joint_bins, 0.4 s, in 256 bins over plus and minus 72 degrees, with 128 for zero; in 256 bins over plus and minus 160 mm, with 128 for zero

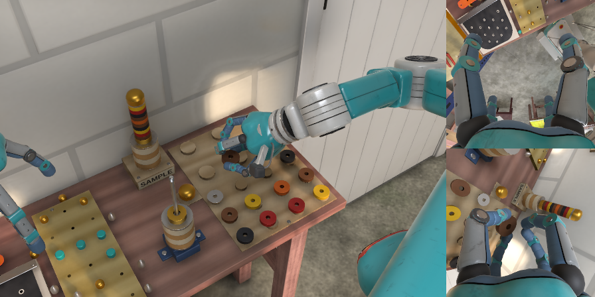R joints 47 43 -46 130 29 -85 100, 477 -125 157, 70 26 -67, 69 -49 53, 24, tips 0 -27 122, 10 0 116, 0 10 116, -28 0 122. L joints 118 58 -93 76 -60 98 -50, 508 249 374, 0 0 -100, 0 -100 0, 126, tips 0 73 123, 73 0 123, 0 -73 123, -73 0 123. Torso joints 441. Camera 109 336 819, 42 -52 -74, -79 -61 -2

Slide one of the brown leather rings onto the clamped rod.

143 123 131 117 152 139 105 19 128 128 128 128 128 128 128 128 128 128 128 128 128 128 128 128 128 128 128 255 128 128 128 128 128 128 128 128 128 128 128 128 128
